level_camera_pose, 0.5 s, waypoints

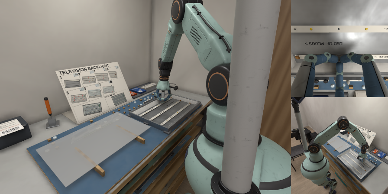R 122 409 938, 0 100 0, -93 0 -36, 6, tips 0 -12 132, 10 5 133, -8 5 133. Base. Camera 440, 1 37 93, 100 -1 0
R531602485500600500407500464006t500500500i500500500m500500500 B500500500

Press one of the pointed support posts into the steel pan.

R531604485500600500407500464000t500507495i489494492m508492493
